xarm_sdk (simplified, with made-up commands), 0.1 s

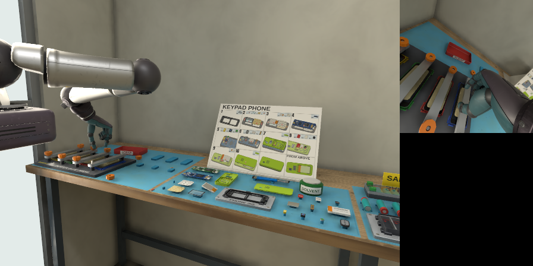R 487 140 894, 1 0 -100, 99 -13 1, 23, tips 15 20 124, 15 73 125, 7 44 74, -10 40 66, -22 39 60. Base. Camera -267 -685 1130, 89 43 -17, 44 -90 2
arm.set_servo_cartesian([486.6, 140.4, 893.7, 179.7, -0.2, 82.8])
arm.set_gripper_position(205)
arm.move_thumb(15.0, 20.5, 124.0)
arm.move_index(15.1, 73.5, 125.3)
arm.move_middle(6.5, 43.9, 73.8)
arm.move_ring(-9.9, 40.4, 66.1)
arm.move_little(-21.6, 38.9, 59.7)
base.move(0.0, 0.0, 0.0)

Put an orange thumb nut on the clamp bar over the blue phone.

arm.set_servo_cartesian([425.4, 103.1, 894.1, 179.8, -0.2, 108.8])
arm.set_gripper_position(207)
arm.move_thumb(15.0, 20.2, 124.0)
arm.move_index(15.4, 73.2, 125.3)
arm.move_middle(6.5, 43.6, 73.5)
arm.move_ring(-9.9, 40.5, 65.8)
arm.move_little(-21.4, 38.8, 59.7)
base.move(-0.1, -0.1, 0.0)
